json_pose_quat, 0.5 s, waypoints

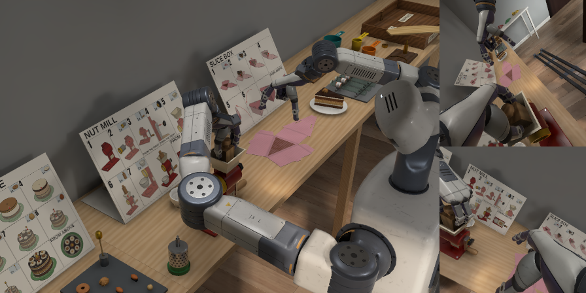R 536 -325 1123, 0 17 -99, 100 -2 0, 96, tips 15 -11 123, 24 106 124, 6 105 125, -10 40 66, -22 39 60. L 588 -117 1077, 2 -1 -100, 1 100 -1, 45, tips 14 -15 124, 24 -74 125, 6 -75 126, -10 -42 56, -22 -42 51. Base. Camera -162 987 1956, 48 -69 -55, -82 -58 1
{"right": {"position": [0.536, -0.325, 1.123], "rotation": [0.060, -0.711, -0.698, -0.061], "gripper": 0.096, "thumb": [0.015, -0.011, 0.123], "index": [0.024, 0.106, 0.124], "middle": [0.006, 0.105, 0.125], "ring": [-0.010, 0.040, 0.066], "little": [-0.022, 0.039, 0.060]}, "left": {"position": [0.588, -0.117, 1.077], "rotation": [0.008, 0.003, 1.000, -0.005], "gripper": 0.045, "thumb": [0.014, -0.015, 0.124], "index": [0.024, -0.074, 0.125], "middle": [0.006, -0.075, 0.126], "ring": [-0.010, -0.042, 0.056], "little": [-0.022, -0.042, 0.051]}, "base": [0.000, 0.000, 0.000]}

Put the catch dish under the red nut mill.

{"right": {"rotation": [0.064, -0.710, -0.698, -0.064], "gripper": 0.095, "middle": [0.006, 0.106, 0.125], "little": [-0.021, 0.039, 0.059]}, "left": {"position": [0.611, -0.103, 1.118], "rotation": [-0.033, -0.080, 0.996, -0.033], "gripper": 0.094, "thumb": [0.015, 0.007, 0.124], "index": [0.024, -0.101, 0.125], "middle": [0.006, -0.102, 0.126], "ring": [-0.010, -0.040, 0.064], "little": [-0.022, -0.040, 0.057]}}
